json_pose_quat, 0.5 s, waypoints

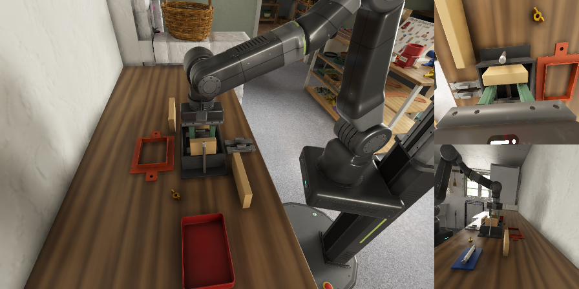R 549 138 80, 0 0 -100, 95 31 0, 44. Base. Camera 435 614 502, 11 -74 -67, -98 -17 3
{"arm": {"position": [0.549, 0.138, 0.080], "rotation": [0.001, -0.589, -0.808, -0.001], "gripper": 0.044}, "base": [0.000, 0.000, 0.000]}

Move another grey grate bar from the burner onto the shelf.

{"arm": {"position": [0.548, 0.138, 0.062], "rotation": [0.001, -0.590, -0.808, -0.001]}}
